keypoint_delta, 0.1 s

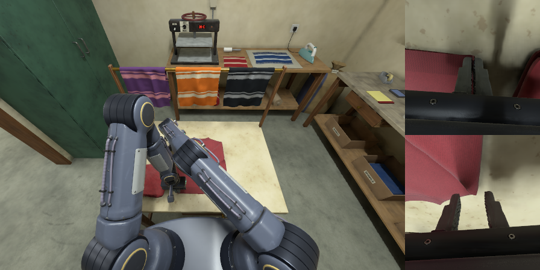R -140 743 575, 12 93 34, -99 12 2, 33. L -128 784 282, 5 100 0, -100 5 1, 3. Base. Head 0 50. Camera 1600, 0 77 64, 100 0 0

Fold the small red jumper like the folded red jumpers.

R500500500 L500500500495500501504500501 B500500500 E500500
